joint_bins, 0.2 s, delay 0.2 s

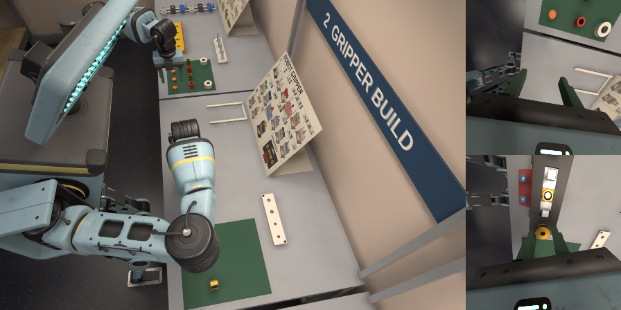R joints 123 26 -95 121 -82 85 163, 366 -64 159, 1 -1 -100, 93 36 0, 32. L joints 127 89 -97 132 -84 96 -47, 328 398 169, 1 -1 -100, 100 0 1, 64. Torso joints 450. Base. Camera 384 -565 971, 13 56 -82, 98 -18 3

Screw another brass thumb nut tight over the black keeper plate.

122 129 134 128 126 132 44 73 128 128 128 128 128 128 128 149 128 128 128 128
